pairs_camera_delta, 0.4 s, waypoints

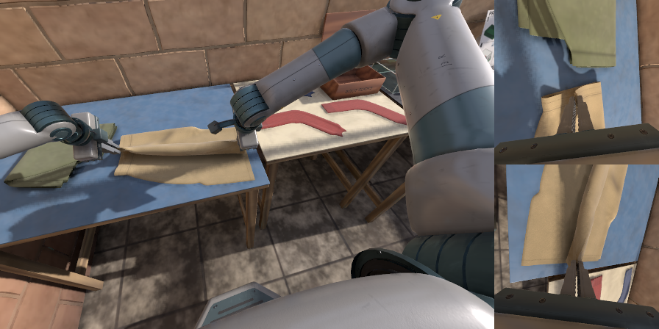R -23 -84 677, -11 16 98, -19 -97 14, 5. L -462 -52 684, -11 16 98, -19 -97 14, 6. Base. Head -19 50. Camera 566, 0 -63 -77

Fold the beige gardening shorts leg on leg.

R: position x=+6 y=+45 z=+5 rotation rx=+3.3 ry=-0.7 rz=+0.5 grip=-3 | L: position x=+4 y=+25 z=+3 rotation rx=+3.7 ry=-0.6 rz=+0.5 grip=+1 | base forward=+0 left=+0 turn_left=+0.0
